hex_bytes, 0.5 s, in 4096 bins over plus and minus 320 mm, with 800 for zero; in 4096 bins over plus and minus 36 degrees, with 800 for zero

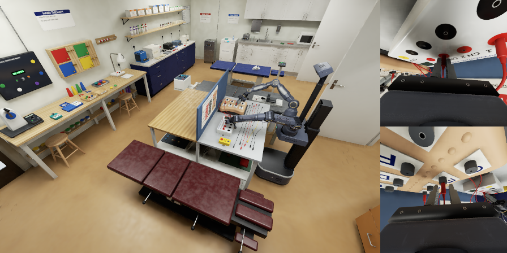R 624 1155 1851, -65 72 -23, 33 0 -94, 26. L 423 1185 1478, -23 72 65, -94 0 -34, 11. Base. Camera 1270, -1 64 77, 100 2 0

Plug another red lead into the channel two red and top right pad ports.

7FE8007EC800800800C417FB7FD7EE800800800C43800800800
